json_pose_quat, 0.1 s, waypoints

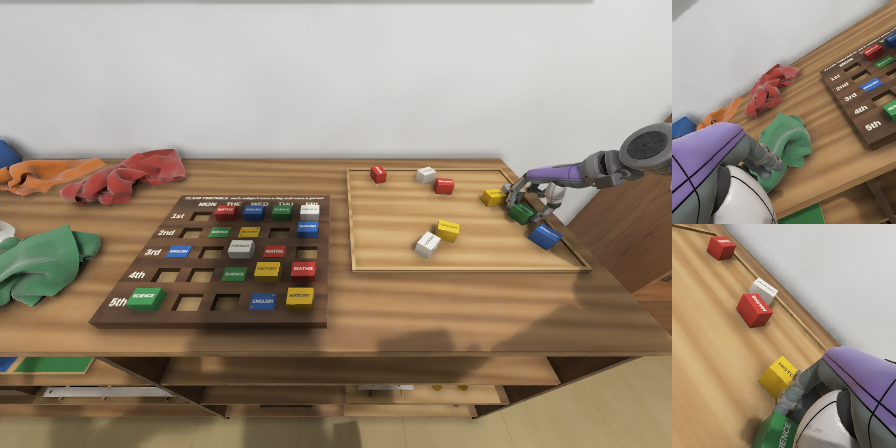R 538 -524 837, 0 0 -100, 98 20 0, 40, tips 15 17 125, 24 72 126, 6 72 126, -10 40 66. L 300 474 993, 0 0 -100, -100 0 0, 96, tips 15 12 123, 21 -106 124, 4 -106 125, -13 -107 122. Base. Head -10 44. Camera 194 -14 1208, 70 -13 -70, -18 -98 0
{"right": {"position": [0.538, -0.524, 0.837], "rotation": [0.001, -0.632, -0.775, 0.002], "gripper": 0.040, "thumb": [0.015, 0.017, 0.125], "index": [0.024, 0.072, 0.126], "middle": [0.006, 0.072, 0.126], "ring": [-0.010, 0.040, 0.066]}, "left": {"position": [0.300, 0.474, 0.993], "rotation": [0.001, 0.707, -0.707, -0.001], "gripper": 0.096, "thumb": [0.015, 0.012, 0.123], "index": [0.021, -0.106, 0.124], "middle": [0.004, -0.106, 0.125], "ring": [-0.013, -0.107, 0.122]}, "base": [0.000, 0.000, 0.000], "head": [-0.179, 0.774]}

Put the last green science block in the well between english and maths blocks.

{"right": {"position": [0.538, -0.523, 0.837], "rotation": [0.001, -0.636, -0.772, 0.002], "gripper": 0.024, "thumb": [0.015, 0.028, 0.123], "index": [0.023, 0.067, 0.124], "middle": [0.006, 0.069, 0.124], "ring": [-0.010, 0.040, 0.064]}, "left": {"position": [0.301, 0.474, 0.993], "rotation": [0.000, 0.707, -0.707, 0.000]}, "head": [-0.174, 0.774]}
